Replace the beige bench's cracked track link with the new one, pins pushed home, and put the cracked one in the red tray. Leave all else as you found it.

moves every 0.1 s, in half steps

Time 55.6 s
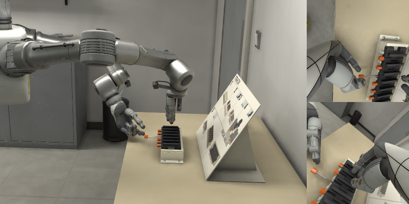C517 R519636628500600500497500600011t516537634i526564635m507564636r489544571e458556553 L491648629572526436504406466009t516467634i517432635m507452577r489456570e433590729

L484496471m500500502
L499498476
L512498483m500500502
L523498492
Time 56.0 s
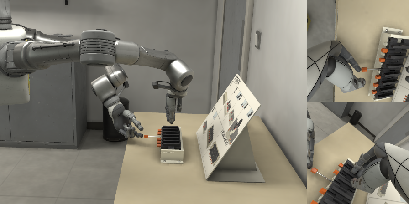C517 R519636628500600500497500600011t516537634i526564635m507564636r489544571e458556553 L491648623572526436504406466008t516467634i517432635m507452579r489456571e434589724

L531498498
L533498500
L533498500
L533498500
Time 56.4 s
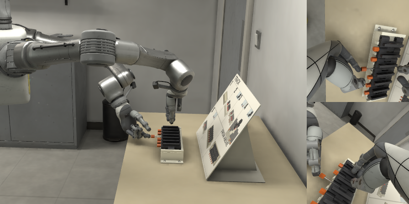C517 R519636628500600500497500600011t516537634i526564635m507564636r489544571e458555553 L498648623572526435504406466008t516467634i517432635m507452580r489456571e434590721

L527498502
L520498501
L513498502500500500500
L506496500
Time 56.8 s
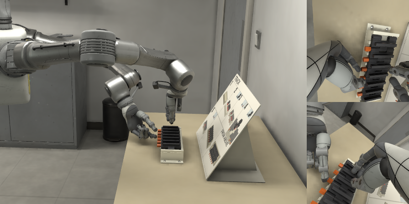C517 R519636628500600500497500600011t516537634i526564635m507564636r489544571e458555553 L503648623571527435504406466008t516467634i517432635m507452580r489456571e434591719

L499496501
L494498503
L489498502
L480498502
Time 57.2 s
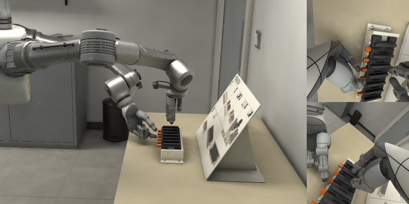C517 R519636628500600500497500600011t516537634i526564635m507564636r489544571e458555553 L503648623572527435504406466009t516467634i517432635m507452580r489456571e434591720

L477496502
L482496501
L489496500
hold
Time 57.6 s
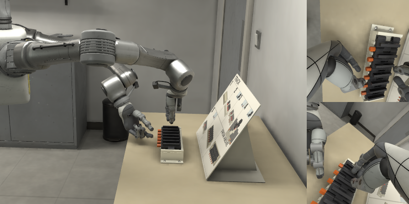C517 R519636628500600500497500600011t516537634i526564635m507564636r489544571e458555553 L499648623572527435504406466009t516467634i517432635m507452580r489456571e434590721

hold
hold
Re504518499
Re503536492
